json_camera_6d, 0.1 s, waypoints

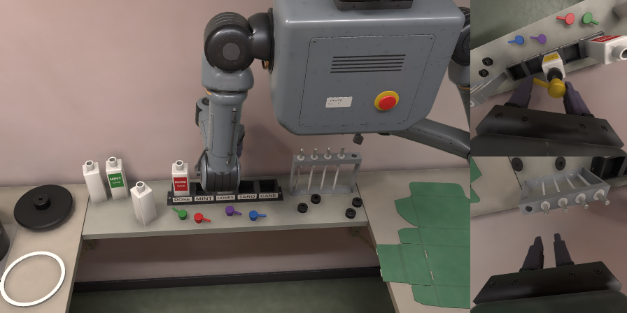R 375 -90 1570, -4 32 95, -100 3 -6, 24. L -21 -16 1590, 0 69 73, -90 -32 31, 59. Base. Camera 1336, 1 -71 -70
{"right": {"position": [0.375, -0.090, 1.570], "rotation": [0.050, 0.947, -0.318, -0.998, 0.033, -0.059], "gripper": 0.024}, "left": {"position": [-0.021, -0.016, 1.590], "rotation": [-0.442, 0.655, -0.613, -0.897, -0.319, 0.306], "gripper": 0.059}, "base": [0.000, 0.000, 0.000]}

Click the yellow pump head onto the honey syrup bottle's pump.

{"right": {"position": [0.376, -0.090, 1.570], "rotation": [0.050, 0.947, -0.319, -0.998, 0.033, -0.058], "gripper": 0.024}, "left": {"position": [-0.021, -0.001, 1.597], "rotation": [-0.441, 0.653, -0.616, -0.897, -0.313, 0.312], "gripper": 0.049}, "base": [0.000, 0.000, 0.000]}
